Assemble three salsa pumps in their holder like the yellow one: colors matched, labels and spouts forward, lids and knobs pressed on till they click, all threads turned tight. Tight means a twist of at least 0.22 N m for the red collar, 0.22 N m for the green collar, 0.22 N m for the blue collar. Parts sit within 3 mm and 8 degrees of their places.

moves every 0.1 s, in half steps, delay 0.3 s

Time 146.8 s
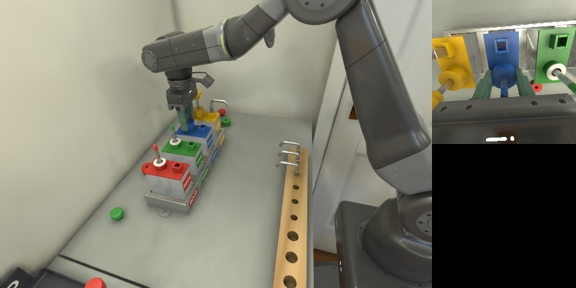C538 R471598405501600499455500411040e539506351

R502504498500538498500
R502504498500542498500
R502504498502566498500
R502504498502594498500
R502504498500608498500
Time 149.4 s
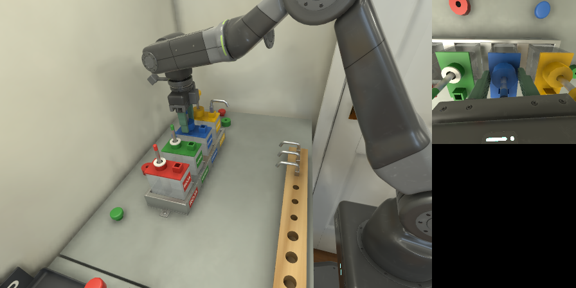C538 R471598405501600500509500600049e539506351

R502498498498390500500
R502500498500390500500
R502498498500388502500
R500498498498388502500
R500498500498390500500
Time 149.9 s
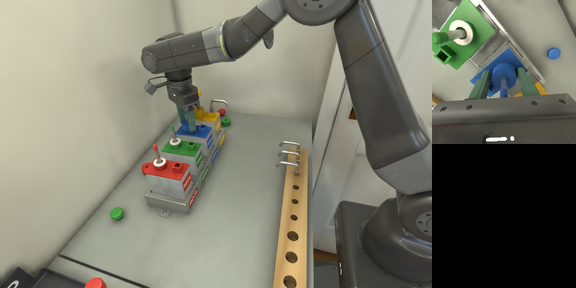C538 R471598405501600500427501568049e539506351

R502500498500390500500
R502498498500388500500
R502498498500388500500
R500498498500390500500
R502498498498390500500
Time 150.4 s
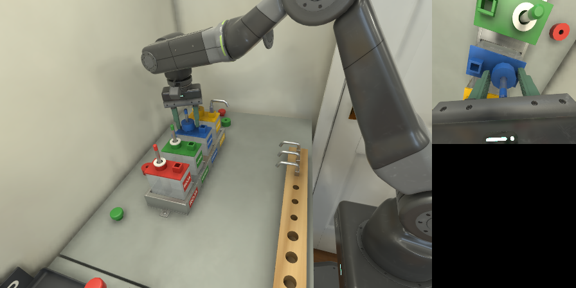C538 R471598405501600500404501472049e539506351

R502498498498388500500
R502500498500388500500
R500498498500390500500
R500498498500390500500
R502500500498390500500
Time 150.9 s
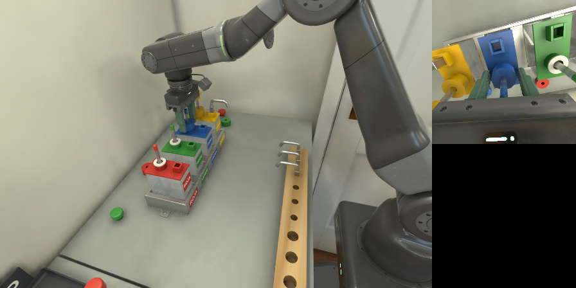C538 R471598405501600500475500403049e539506351

R502498498498388500500
R502498498500388502500
R502498498500390502500
R502498498500390500500
R500498498500388500500
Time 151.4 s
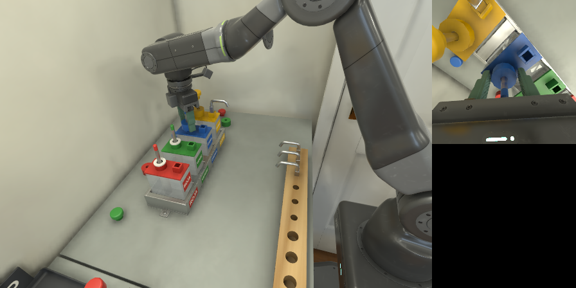C538 R471598405501600500570499428049e539506351

R500498498498388500500
R502498498498390500500
R502500498500390502500
R502498498500396502500
R502498498500434500500
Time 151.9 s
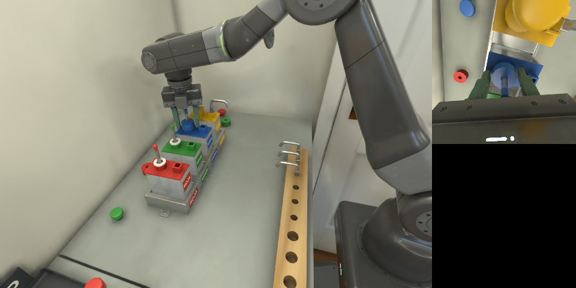C538 R471598405501600500595499532049e538506351

R500500500500476500500
hold
R502498498500500500476
hold
hold
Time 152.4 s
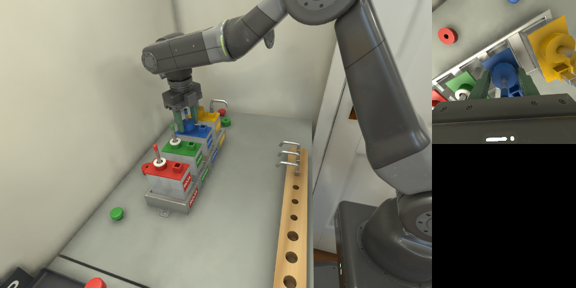C538 R471598405501600500567500574049e539506351

hold
hold
hold
R502498498500546500500
R502498498500592500500
R502498498502610500500
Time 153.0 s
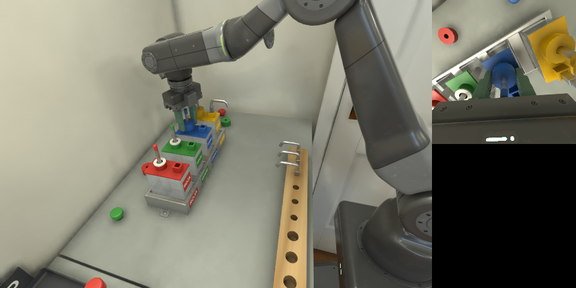C538 R471598405501600500567500574041e539506351

R500498498502610500500
R500498498502612498500
R502500498500612500500
R502500498500610500500
R502500498500610500500
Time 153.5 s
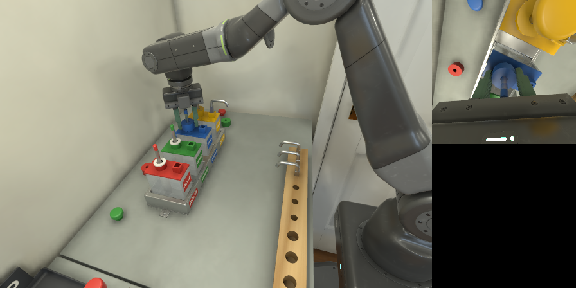C538 R471598405500600500600500499041e539506351

R502500498500612498500
R502500498500612498500
R502500498500612498500
R503500496500610498500
R503500496500610498500
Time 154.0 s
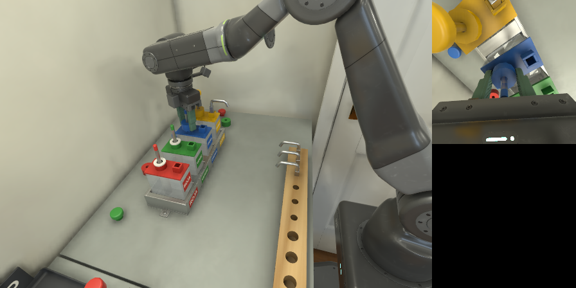C538 R471598405500600500541500409041e539506351

R502500498500612498500
R502500498500612500500
R502500498500612500500
R502500498500610500500
R502500498500610500500
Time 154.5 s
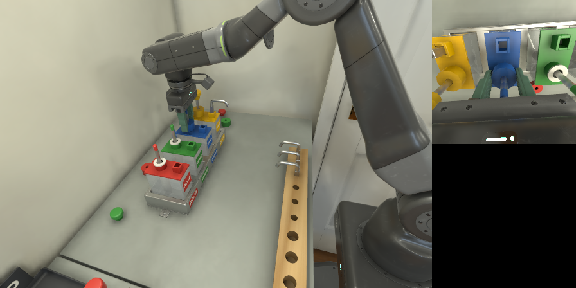C538 R471599405501600500452501412041e539506351

R502500498500612498500
R502500498500612498500
R502500498500612498500
R503500496502612498500
R503500496500610498500
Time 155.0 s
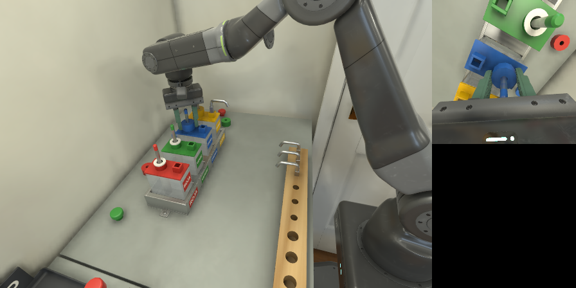C538 R471599405500600499400500496041e539506351

R502500498500610498500
R502500498500612498500
R502500498500612498500
R503500496500610498500
R503500496500604500510
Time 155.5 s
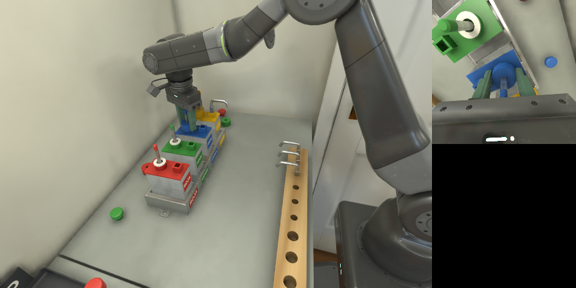C538 R471599405500600500454500589041e539506351

R501498496500566500508
R500498498
R500498498500504500500
hold
hold
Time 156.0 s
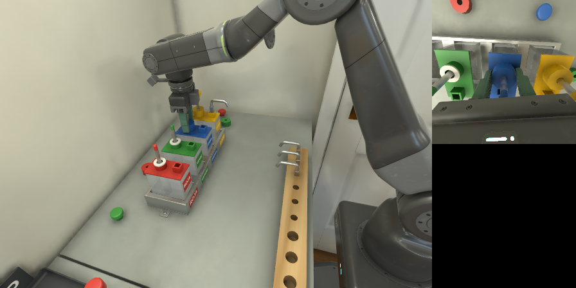C538 R471599405501600500522500598049e539506351

hold
hold
R502498498500454500500
R502498498498408500500
R502498498498390500500
R502500500500390500500
